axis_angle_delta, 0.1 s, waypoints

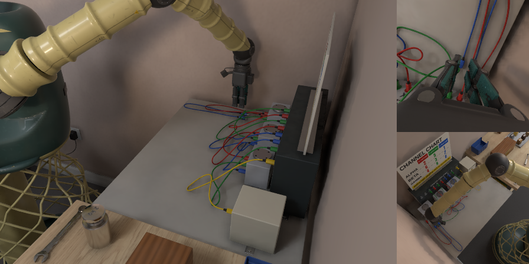R 874 -16 83, 1 0 -100, 63 78 0, 20. Base. Camera 401 -1113 709, 21 81 -55, 97 -26 0

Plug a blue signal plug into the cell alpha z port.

position: -1.2 1.0 -5.1; rotation: -0.08 0.50 0.86 0.6
base: 0.0 0.0 0.0
